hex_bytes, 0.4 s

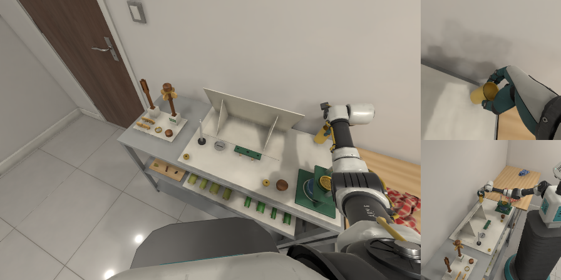R 563 596 513, -1 100 0, 57 0 82, 41, tips 15 19 124, 24 75 125, 5 75 125, -10 40 62, -21 40 56. Base. Camera 705, 0 80 61, 100 0 0

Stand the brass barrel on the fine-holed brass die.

7377624627EE7F0AA5B977E778884F7FF84B81980A83782680280B7CB7F78077DF800800800
